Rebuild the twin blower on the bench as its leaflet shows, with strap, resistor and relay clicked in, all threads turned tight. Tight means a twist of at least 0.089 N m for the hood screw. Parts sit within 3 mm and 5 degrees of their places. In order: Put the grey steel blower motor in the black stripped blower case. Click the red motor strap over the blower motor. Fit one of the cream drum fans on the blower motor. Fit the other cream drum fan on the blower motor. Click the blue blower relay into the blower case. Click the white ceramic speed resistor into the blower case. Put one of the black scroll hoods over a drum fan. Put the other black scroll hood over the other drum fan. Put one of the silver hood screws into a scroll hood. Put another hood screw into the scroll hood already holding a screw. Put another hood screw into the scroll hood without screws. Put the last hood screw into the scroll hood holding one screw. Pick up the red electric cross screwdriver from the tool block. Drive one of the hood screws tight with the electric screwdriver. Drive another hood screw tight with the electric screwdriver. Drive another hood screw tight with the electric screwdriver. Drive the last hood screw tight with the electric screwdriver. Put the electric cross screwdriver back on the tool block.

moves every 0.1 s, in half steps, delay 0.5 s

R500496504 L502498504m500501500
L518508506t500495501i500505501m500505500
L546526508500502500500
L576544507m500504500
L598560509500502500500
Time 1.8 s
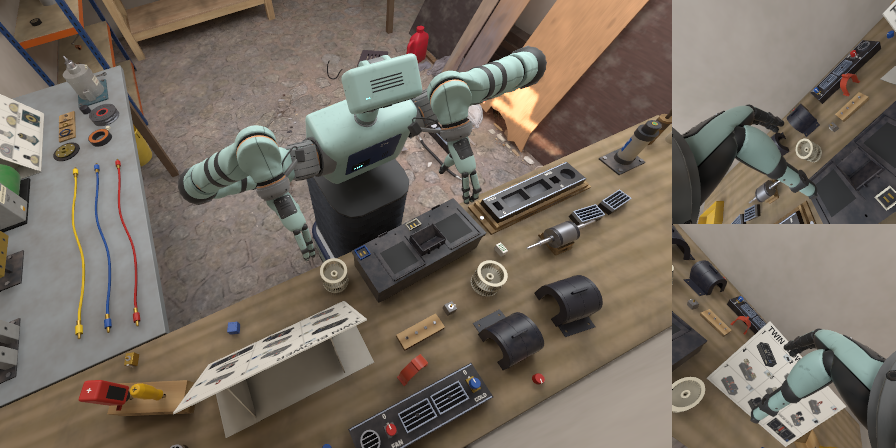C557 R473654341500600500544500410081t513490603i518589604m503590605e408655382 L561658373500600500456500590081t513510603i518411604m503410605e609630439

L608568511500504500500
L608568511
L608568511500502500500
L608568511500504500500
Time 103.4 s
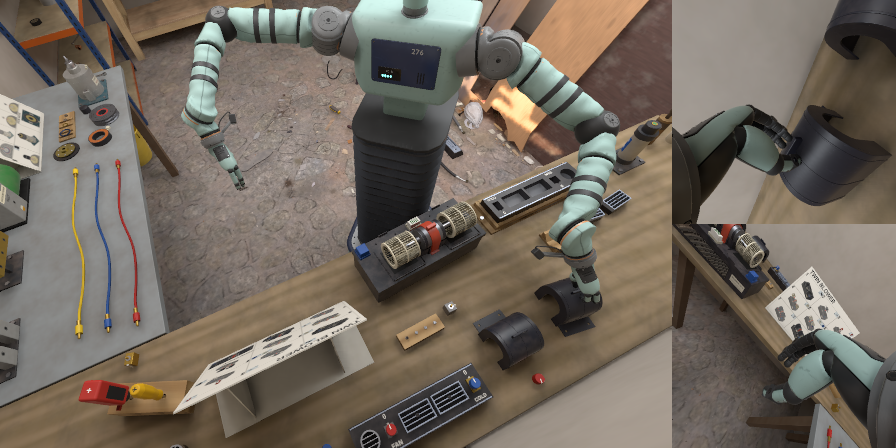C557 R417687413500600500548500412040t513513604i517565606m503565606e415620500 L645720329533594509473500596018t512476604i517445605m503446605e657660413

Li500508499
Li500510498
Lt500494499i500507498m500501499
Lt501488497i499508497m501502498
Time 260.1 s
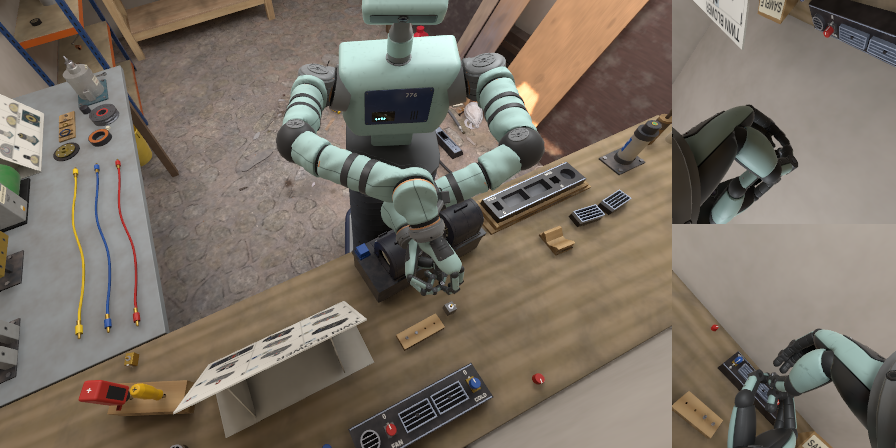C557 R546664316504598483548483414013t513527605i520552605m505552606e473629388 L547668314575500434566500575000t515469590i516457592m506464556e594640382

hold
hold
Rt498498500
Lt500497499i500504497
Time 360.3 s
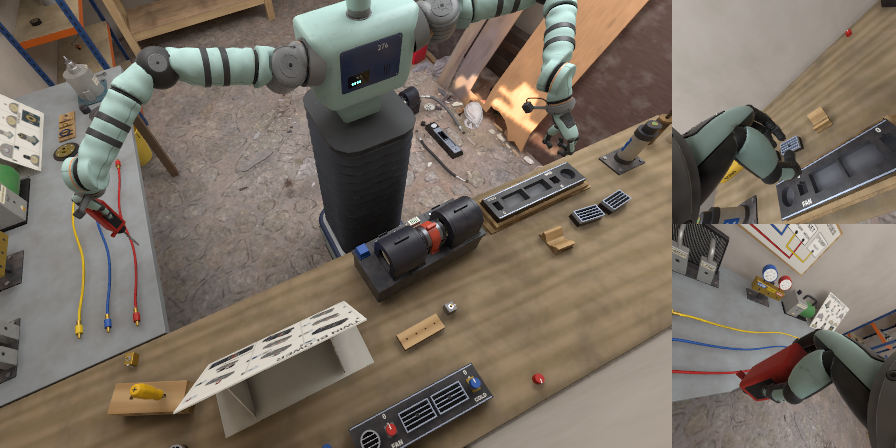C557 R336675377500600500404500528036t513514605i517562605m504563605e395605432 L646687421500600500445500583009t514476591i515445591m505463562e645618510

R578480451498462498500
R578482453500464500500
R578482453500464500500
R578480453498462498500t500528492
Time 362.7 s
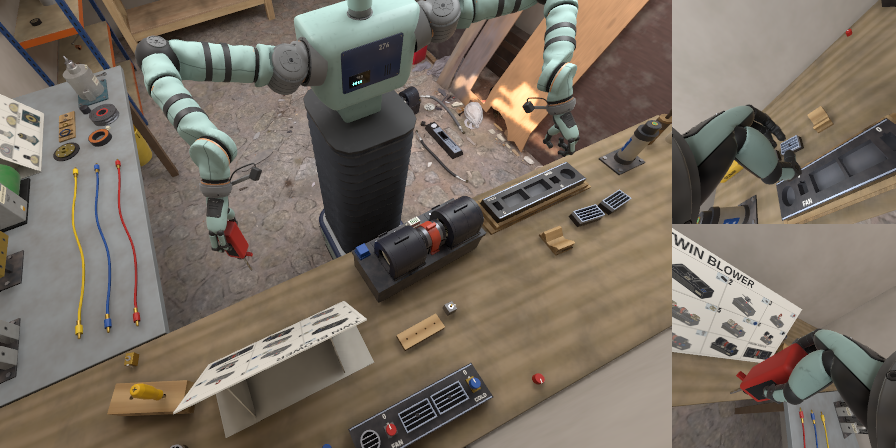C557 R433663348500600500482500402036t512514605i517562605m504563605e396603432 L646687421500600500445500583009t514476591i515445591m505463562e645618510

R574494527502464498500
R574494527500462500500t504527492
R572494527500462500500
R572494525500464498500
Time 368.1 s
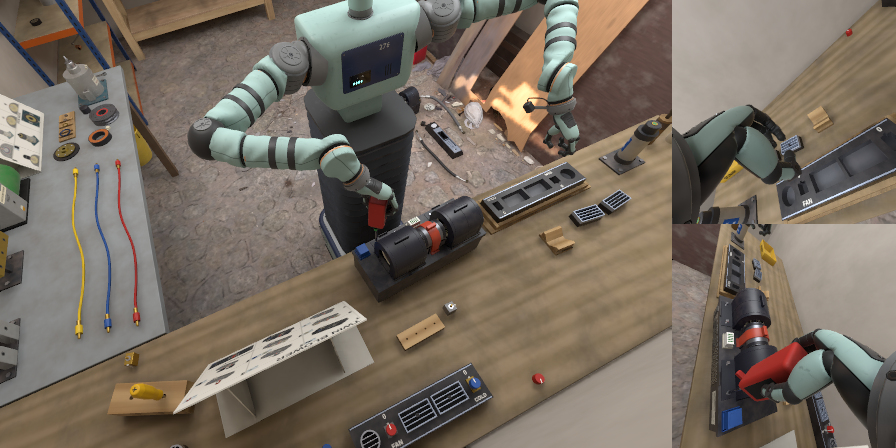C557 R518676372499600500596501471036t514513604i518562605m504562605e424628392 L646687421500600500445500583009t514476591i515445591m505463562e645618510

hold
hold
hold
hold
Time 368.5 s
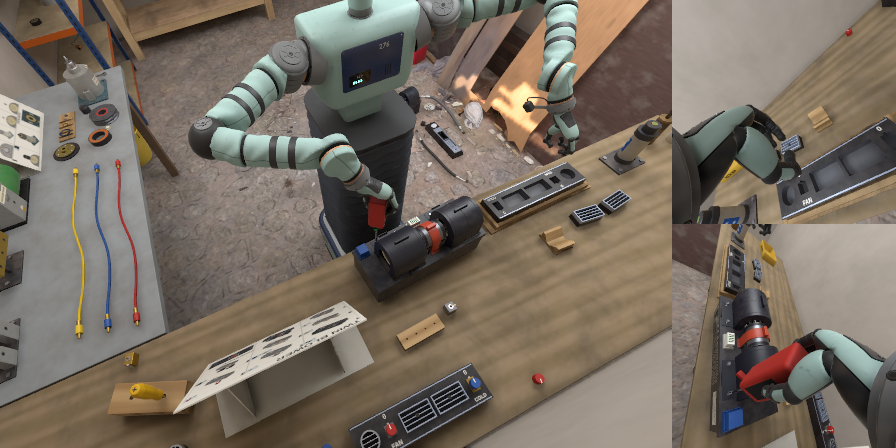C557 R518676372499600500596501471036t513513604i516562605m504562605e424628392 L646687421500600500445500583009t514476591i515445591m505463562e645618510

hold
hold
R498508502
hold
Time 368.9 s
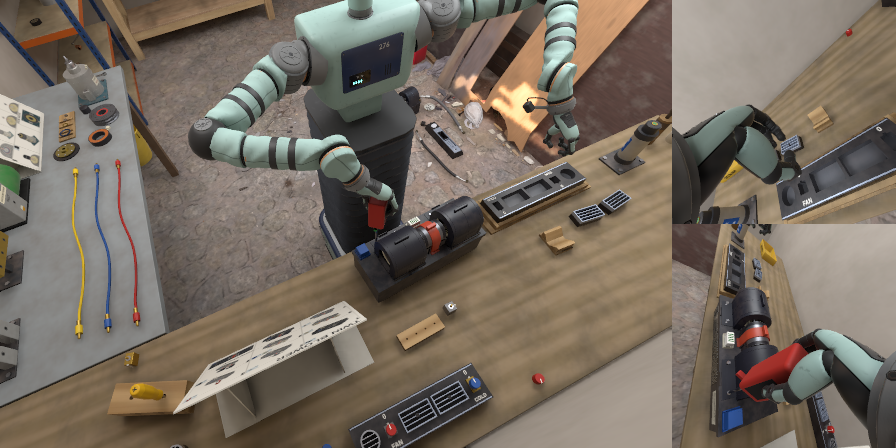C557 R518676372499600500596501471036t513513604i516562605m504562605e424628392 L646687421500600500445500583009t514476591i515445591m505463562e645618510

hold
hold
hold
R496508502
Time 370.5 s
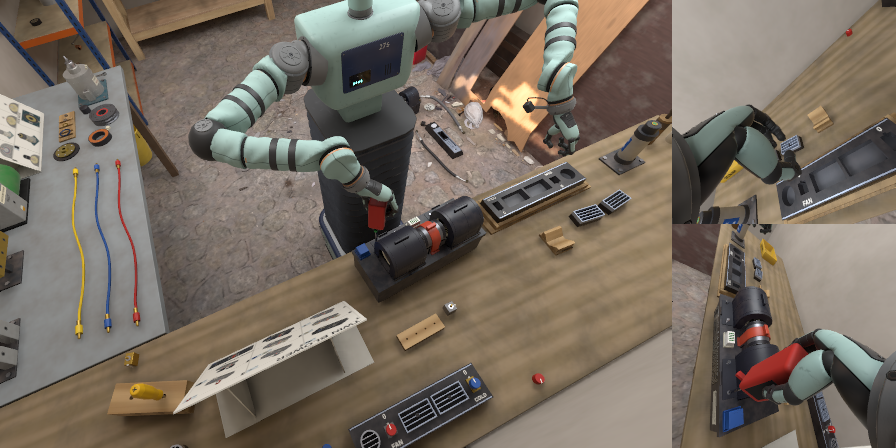C557 R518677372499600500596501471036t511513604i518561605m504562605e424629392 L646687421500600500445500583009t514476591i515445591m505463562e645618510

R498506502
R498506502
hold
Rt504529492
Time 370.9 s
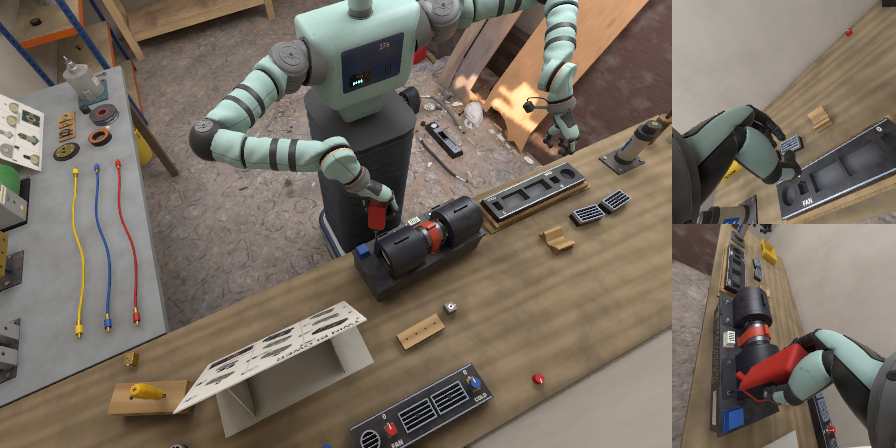C557 R518678372499600500596501471036t511513604i518561605m504562605e424629392 L646687421500600500445500583009t514476591i515445591m505463562e645618510

R498506502
hold
Rt507528493
hold
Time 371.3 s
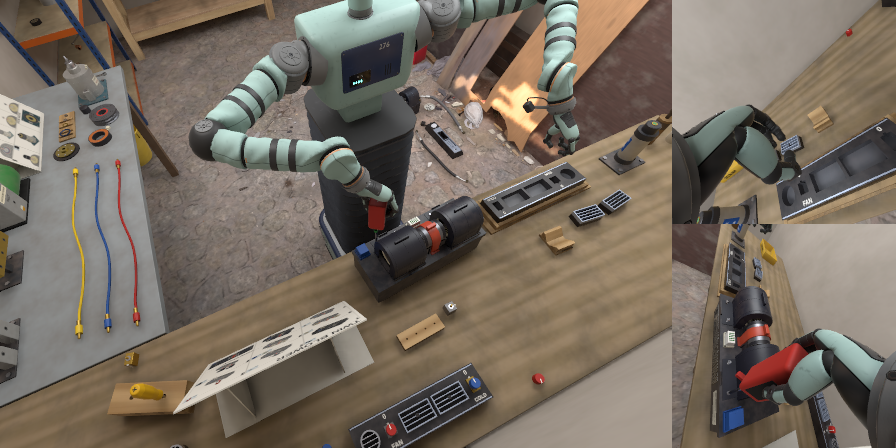C557 R518678372499600500596501471036t512513604i518561605m504562605e424629392 L646687421500600500445500583009t514476591i515445591m505463562e645618510

Rt511529493
R496506500
Rt518529493i498486496m498488497
Rt521530492
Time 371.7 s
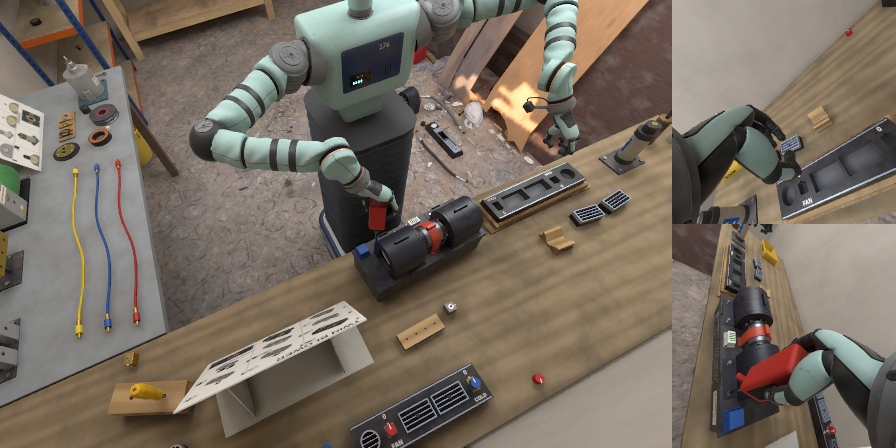C557 R518678372499600500596501471036t508513604i518561605m505563605e424629392 L646687421500600500445500583009t514476591i515445591m505463562e645618510

R498508498t523530492m497487496
hold
hold
hold
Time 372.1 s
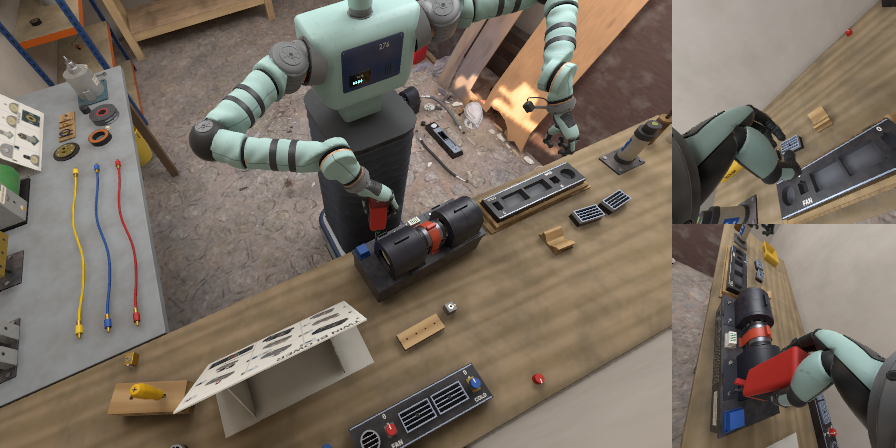C557 R518678373500600500596500472035t501513603i519558605m506564605e424629392 L646687421500600500445500583009t514476591i515445591m505463562e645618510

hold
hold
R496510500
hold
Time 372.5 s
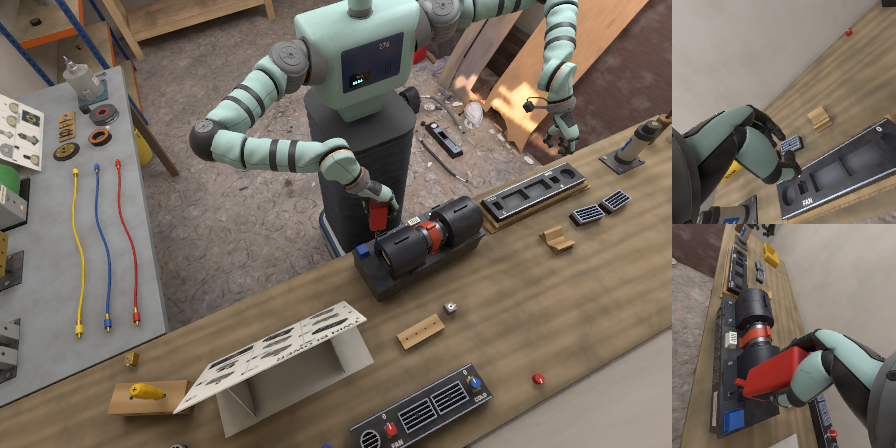C557 R518678372500600500596500473036t502513603i519559605m505564605e424629391 L646687421500600500445500583009t514476591i515445591m505463562e645618510

hold
hold
hold
hold
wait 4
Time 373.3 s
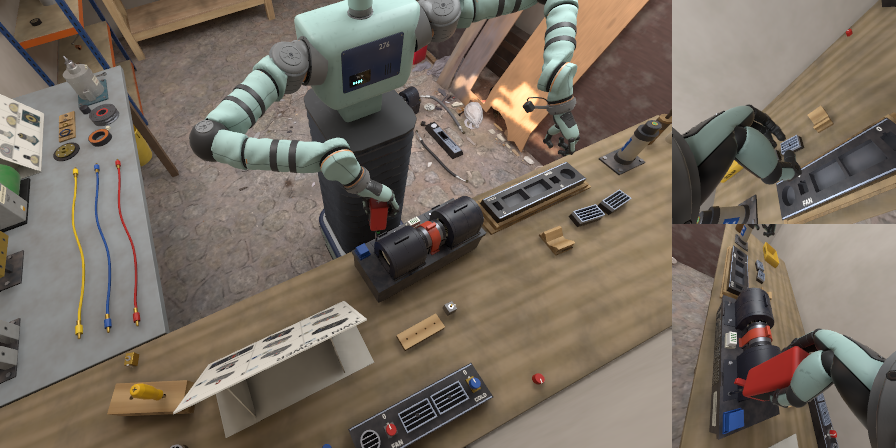C557 R518678372500600500596500473036t502513603i518559605m505564605e424629391 L646687421500600500445500583009t514476591i515445591m505463562e645618510

R494504500500490500500
R494498500500474500500
R496496500500468500500
R496494502500468500500t519531491i498485496m498488497
R498494504500468500500
R498494504498468500500t515530491m499490497
R498496504498468500500
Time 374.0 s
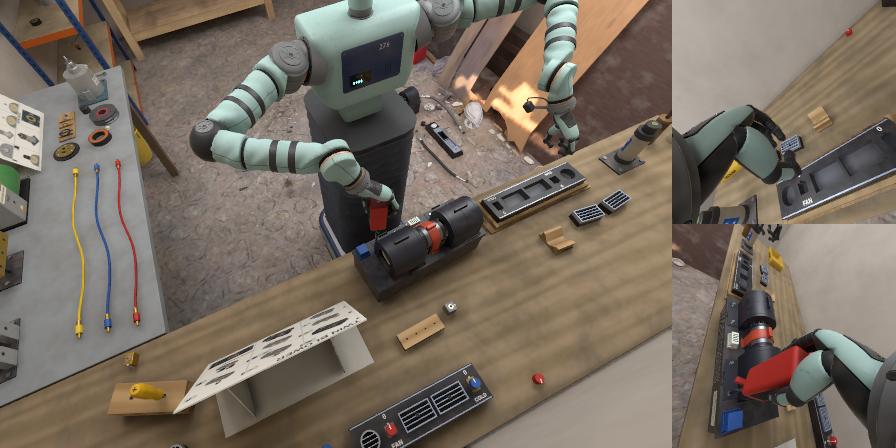C557 R518678372500600500599500484036t506513604i518560605m504564605e424630391 L646687421500600500445499583009t514476591i515445591m505463562e645618510

R498496504500468500500
R498494504500470500500
R498494502500474500500t504528492m501493498
hold
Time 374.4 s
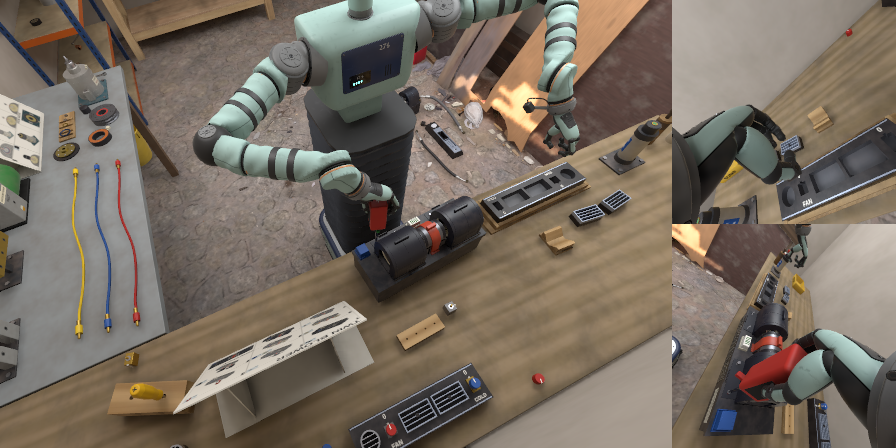C557 R518678372499600500599501511036t516513605i516561605m502562605e426632390 L646687421500600500445500583009t514476591i515445591m505463562e645618511

Rt498527493i501482495m501494498
R498494504t496527493
Rt495527493m501494498
Rt494527493
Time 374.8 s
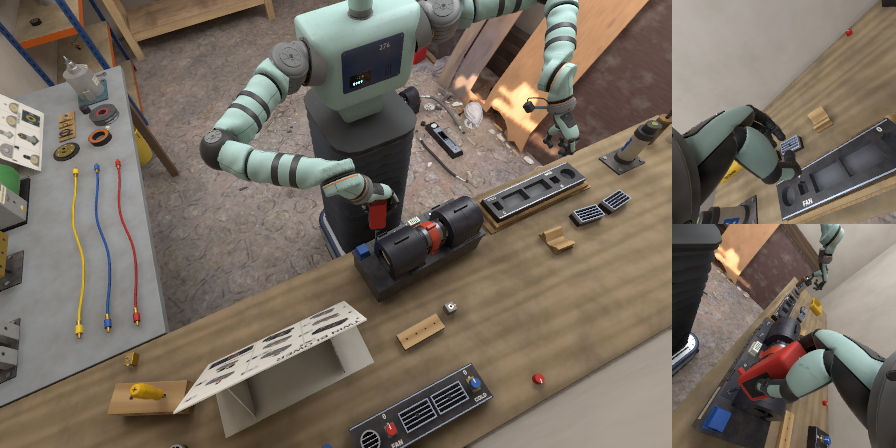C557 R518678372500600499595501532034t524514604i516562605m502560604e428634389 L646687421500600500445500583009t514476591i515445591m505463562e645618511

hold
R500494502t494527493
R506478506500504500500
R518460512500510500500
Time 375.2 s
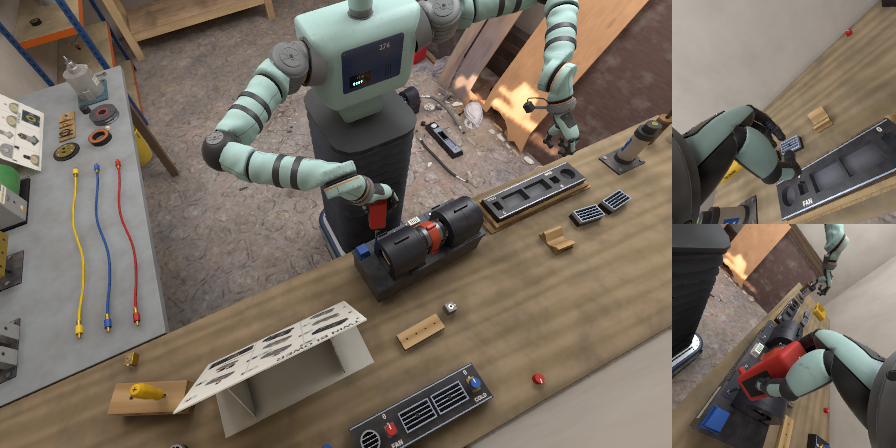C557 R518678373500600500594501535034t523514604i516562605m502560605e429634389 L646687421500600500445500583009t514476591i515445591m505463562e645618511

R536460522500522500500t497528492m501492497
R552468530500532500500
R554472530500534498500
R546480528500528498500t498528492m501491497
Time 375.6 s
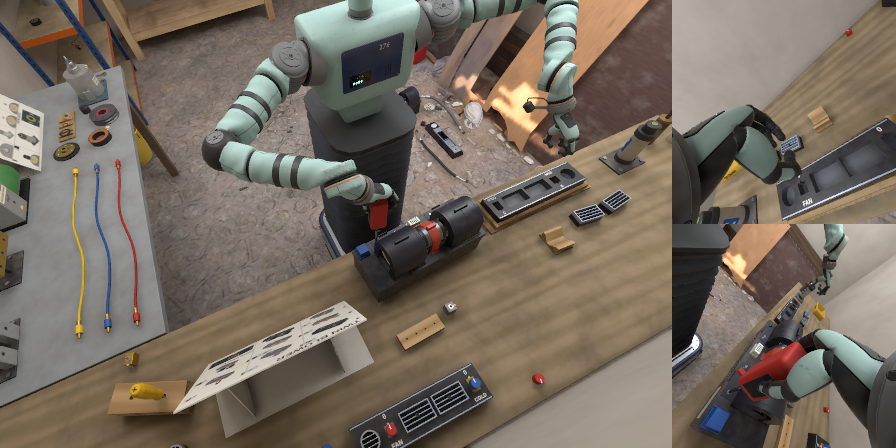C557 R518677373499600500594501535036t519514605i516562605m502561605e429634389 L646687421500600500445500583009t514476591i515445591m505463562e645618510

R528496518500518498500
R512512508500508498500
R502518504500504500500
R496514502e500504500
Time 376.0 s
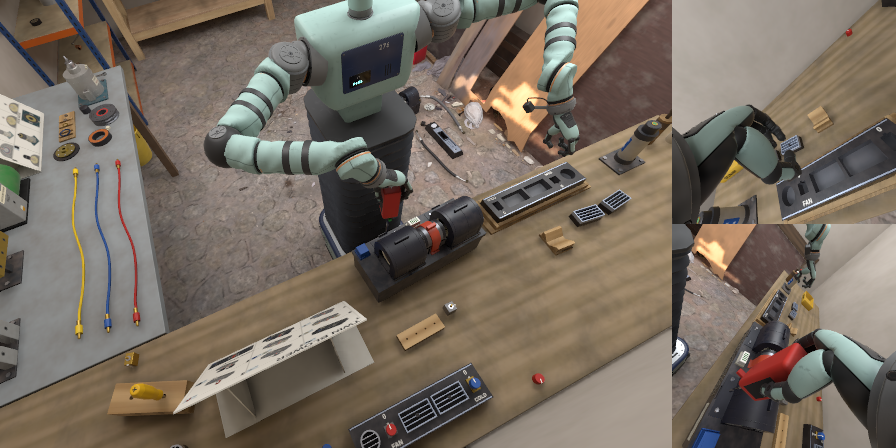C557 R527670377499600500599501517036t515514605i516562605m503562605e433630387 L646687421500600500445500583009t514476591i515445591m505463562e645618510

R496506502
hold
hold
hold
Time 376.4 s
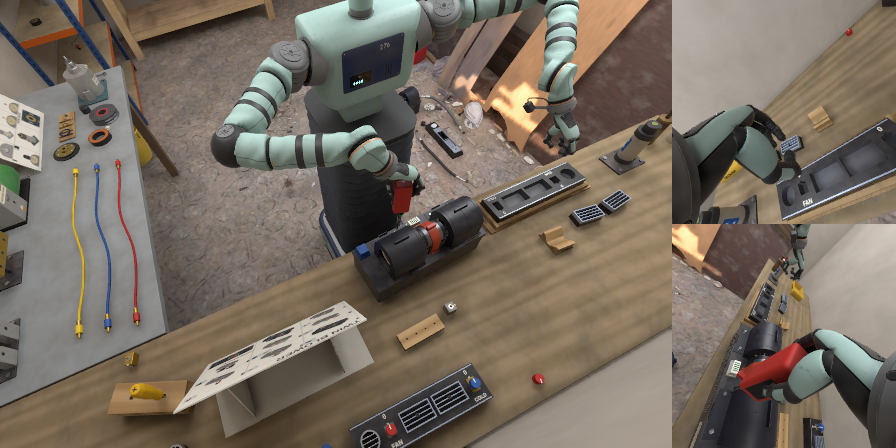C557 R533671380500600500600500505036t513514605i516562605m503563605e437628385 L646687421500600500445499583009t514476591i515445591m505463562e645618510

hold
Rt500527492
hold
hold
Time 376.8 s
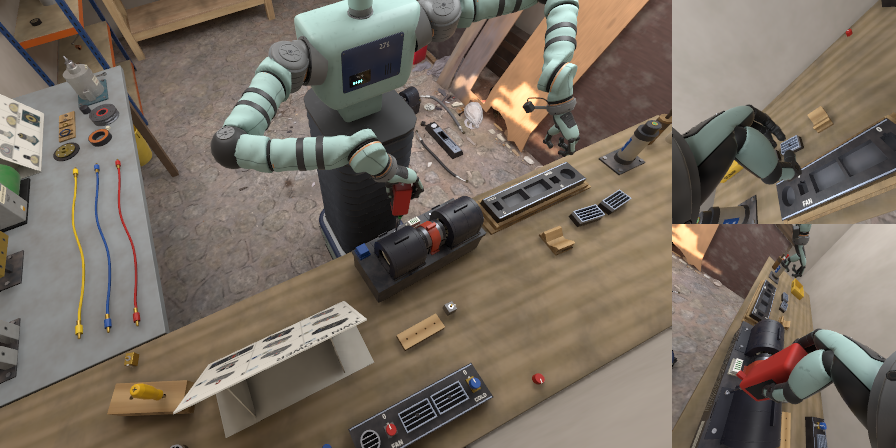C557 R533673380499600500600501505036t513514605i516562605m503563605e437629385 L646687421500600500445500583009t514476591i515445591m505463562e645618510

R496502504
R496508506
R496510506
R498510504
R498508502
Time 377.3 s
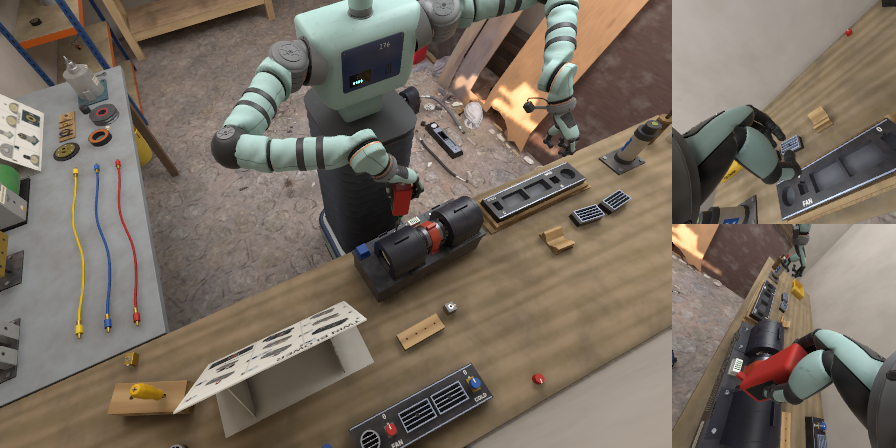C557 R533673380499600500600501505036t511514605i516562605m503563605e437629385 L646687421500600500445500583009t514476591i515445591m505463562e645618510

R498508502
hold
hold
hold
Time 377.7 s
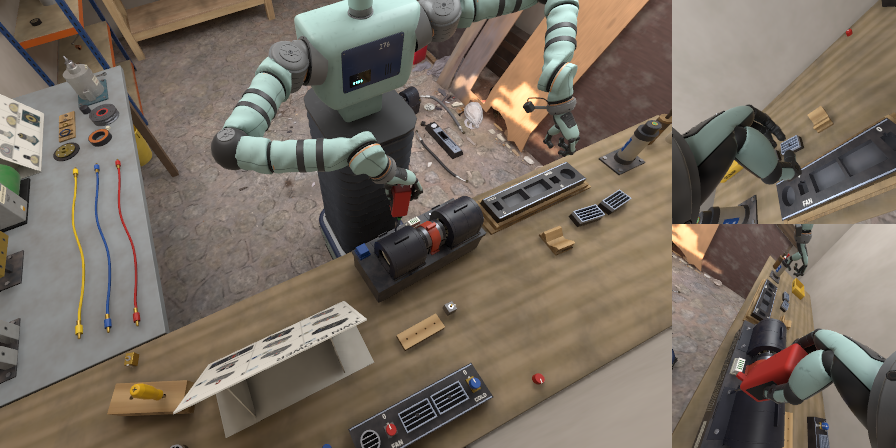C557 R533676381499600500600501505036t511513604i516562605m503563605e437630385 L646687421500600500445500583009t514476591i515445591m505463562e645618510

hold
Rt505528493m500490497
hold
hold
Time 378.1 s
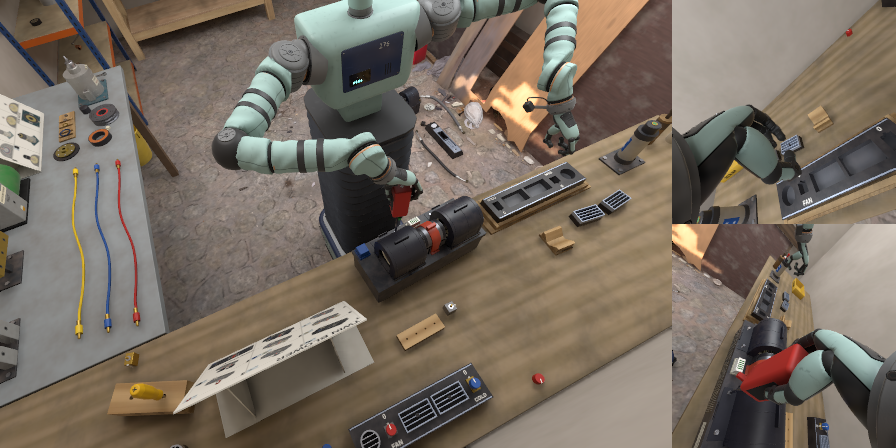C557 R533676381500600500600500505036t510513604i516561605m503563605e437631385 L646687421500600500445500583009t514476591i515445591m505463562e645618510

hold
hold
R498506502
hold
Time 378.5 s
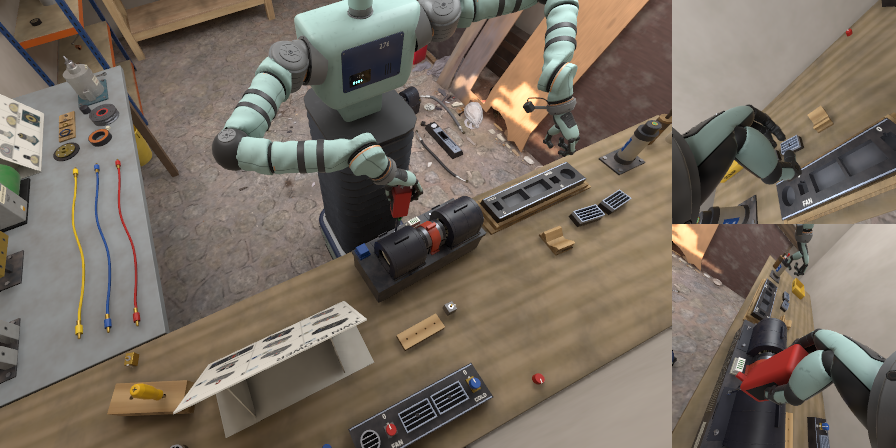C557 R533676381500600500600500505036t511513604i516561605m503562605e437631385 L646687421500600500445500583009t514476591i515445591m505463562e645618510

hold
R496506502
hold
hold
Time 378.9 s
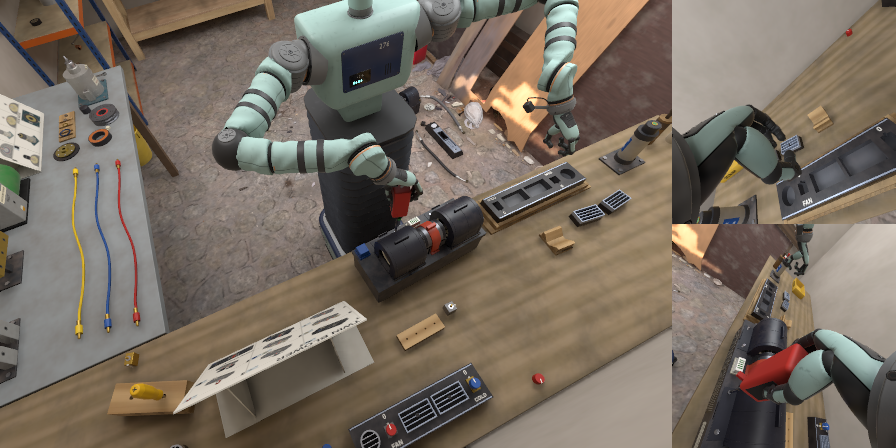C557 R533676381500600500600500505036t511513604i516561605m503562605e437631385 L646687421500600500445500583009t514476591i515445591m505463562e645618510

hold
hold
R498506500
hold
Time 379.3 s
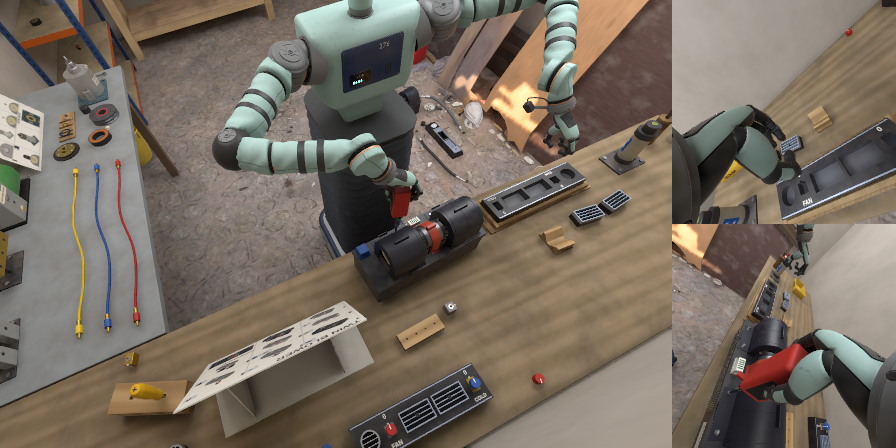C557 R533677381500600500600500505036t511513604i516561605m503562605e437631385 L646687421500600500445500583009t514476591i515445591m505463562e645618510

R496506502
hold
hold
hold
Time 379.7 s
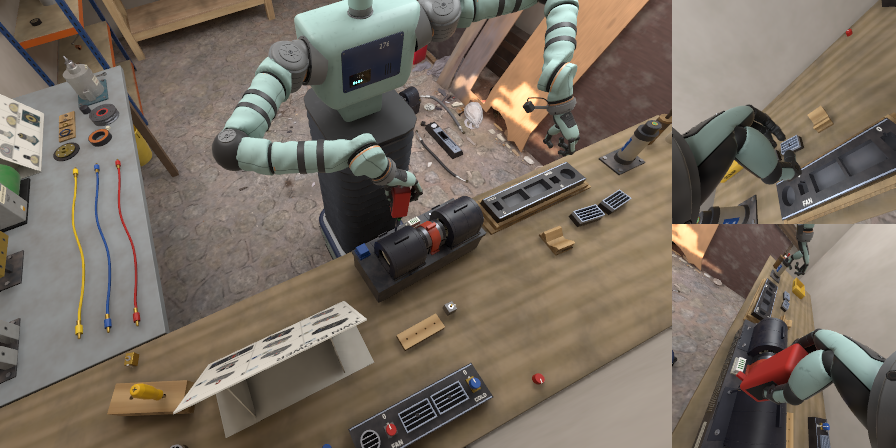C557 R533677381500600500600500505036t511513604i516561605m503562605e437631385 L646687421500600500445500583009t514476591i515445591m505463562e645618510

R498506502
hold
hold
hold
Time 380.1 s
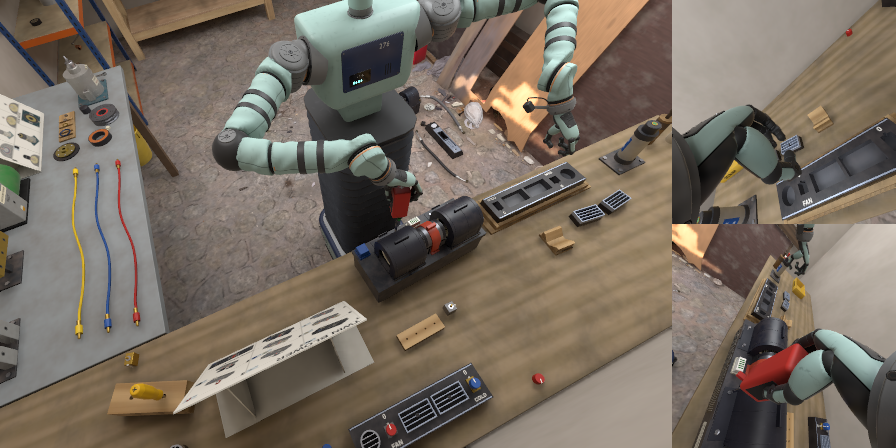C557 R533677381500600500600500505036t511513604i516561605m503562605e437631385 L646687421500600500445500583009t514476591i515445591m505463562e645618510

R496506500
hold
Rt504529493
R498506502
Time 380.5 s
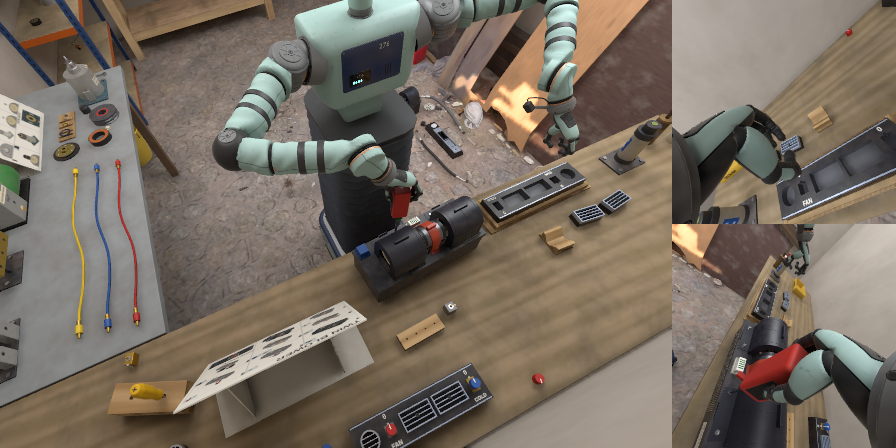C557 R533677381500600500600500505036t511513604i516561605m503562605e437631385 L646687421500600500445500583009t514476591i515445591m505463562e645618510

hold
hold
hold
R496506502
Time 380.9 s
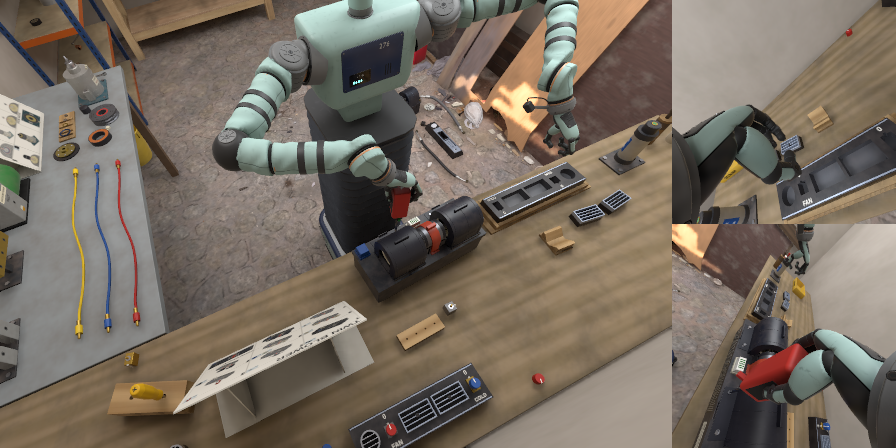C557 R533677381500600500600500505036t511513604i516561605m503562605e437631385 L646687421500600500445500583009t514476591i515445591m505463562e645618510

hold
hold
R498506500
hold
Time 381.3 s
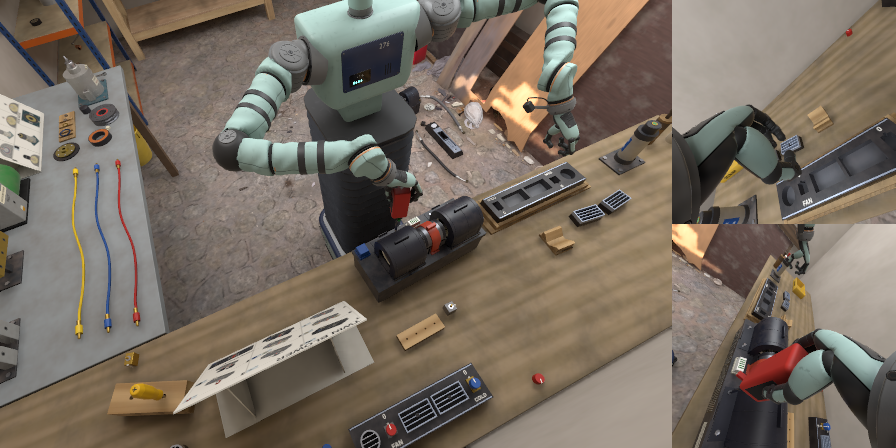C557 R533678381499600500600501505036t512513605i516561605m503562604e437632385 L646687421500600500445500583009t514476591i515445591m505463562e645618510

hold
hold
R496506502
hold
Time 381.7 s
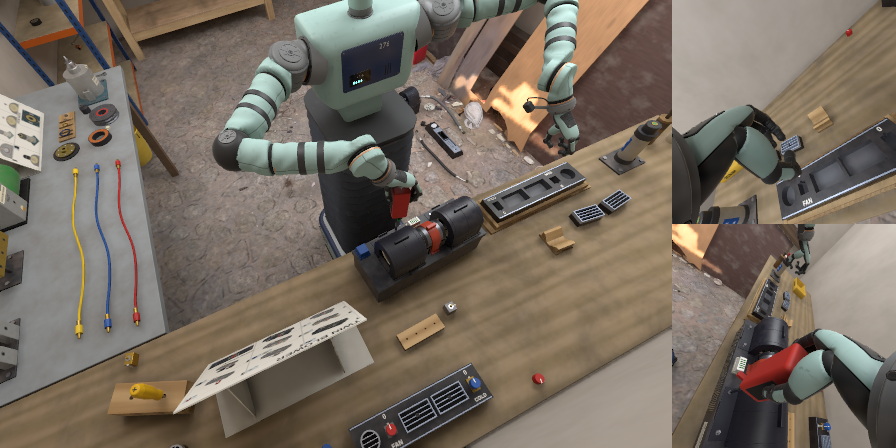C557 R533678381500600500600500505036t512513605i516561605m503562604e437632385 L646687421500600500445500583009t514476591i515445591m505463562e645618510

Rt507529492i500484496m500490498
hold
R498506498t513529492m499489497
R498506498500502502500t517529493i499486496m499488497
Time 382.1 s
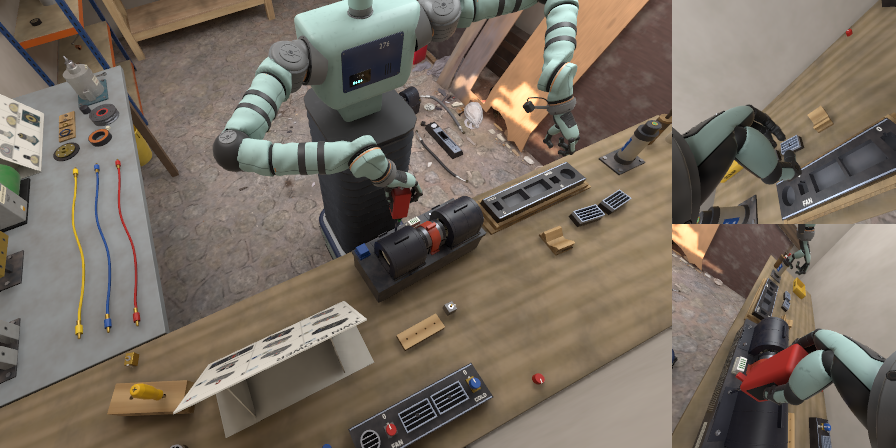C557 R533678381500600500600501505037t509513604i517561605m503563605e437632385 L646687421500600500445500583009t514476591i515445591m505463562e645618510

Rt519530493
Rt521530493
hold
R496506498t522530492
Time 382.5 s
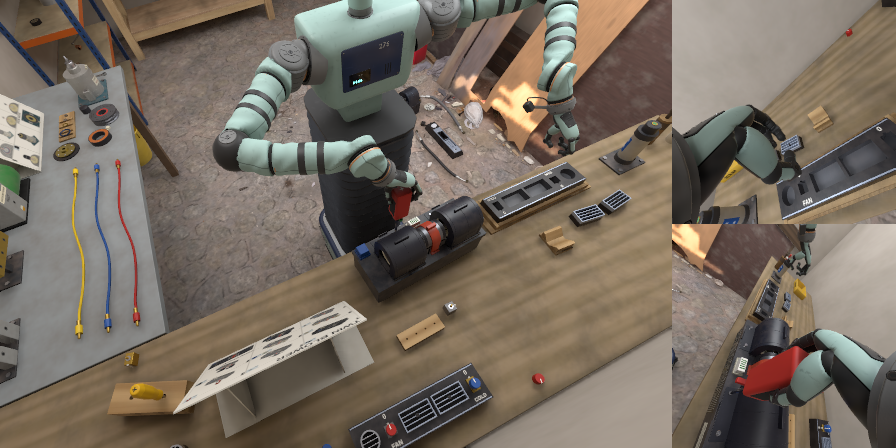C557 R533678381500600500600500506036t502513603i518559605m504564605e437632385 L646687421500600500445500583009t514476591i515445591m505463562e645618510

hold
Rt523531491
hold
R496506498
Ri498486496m498487496
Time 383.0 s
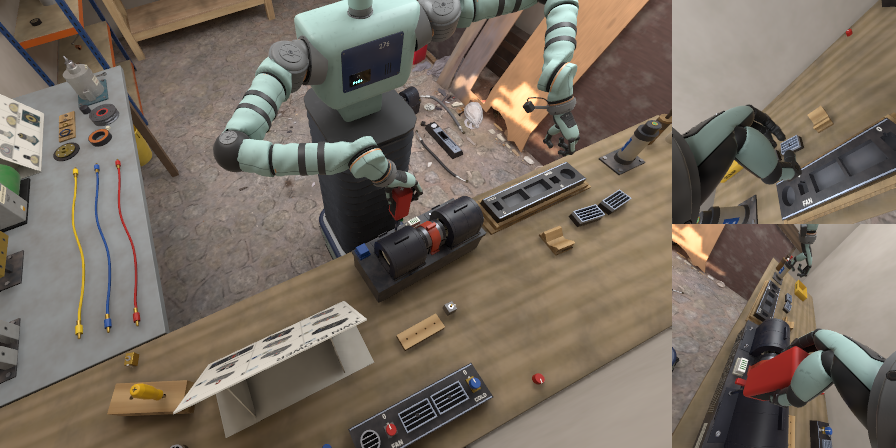C557 R533678381500600500600500507036t502513603i518559605m505564605e437632385 L646687421500600500445500583009t514476591i515445591m505463562e645618510

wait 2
R496500498500490500500
R496496498500476500500
R496494500500470502500t521531491m498488497
R496492502500468500500
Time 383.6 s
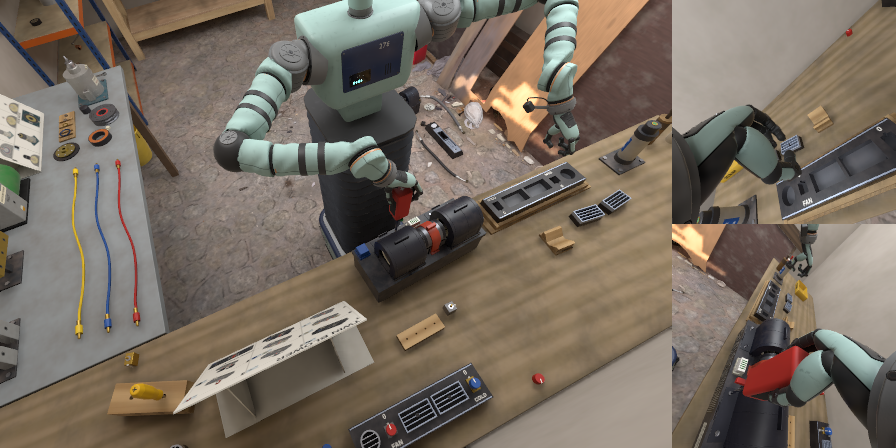C557 R533678381499600500600501508036t503513603i518559605m505564605e437632385 L646687421500600500445500583009t514476591i515445591m505463562e645618510

R496492502500468500500
R496492504498470500500t514530491m500491498
R496492504498468500500
R496492504500468500500
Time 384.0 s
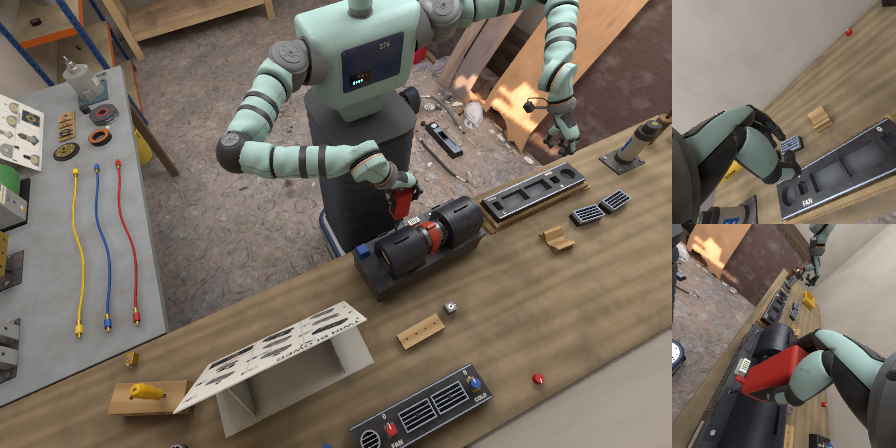C557 R533678381499600500598501522037t508513604i517560605m503564605e438633385 L646687421500600500445499583009t514476591i515445591m505463562e645618510

R498492502500470500500
R498492502500476500500t503528492i501482495m501494498
R498492502498486502500
Rt497527492
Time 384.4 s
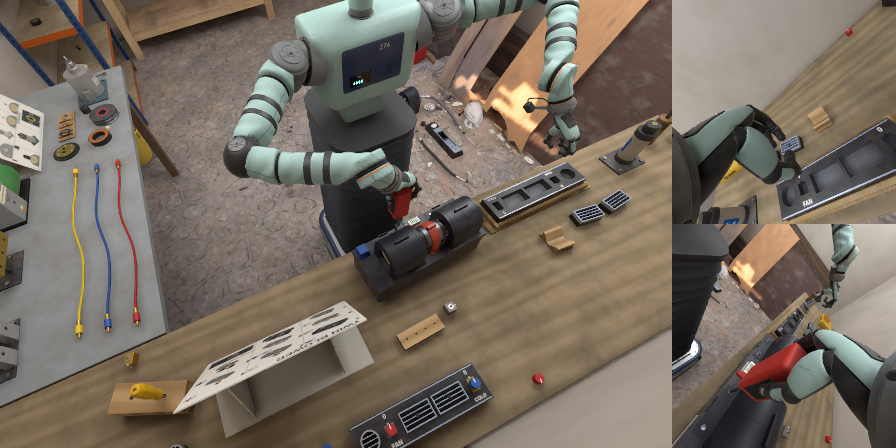C557 R532678381499600500587501550036t519513605i516562605m502561605e443636384 L646687421500600500445500583009t514476591i515445591m505463562e645618511

Rt495526493
hold
Rt493526493m501494498
hold
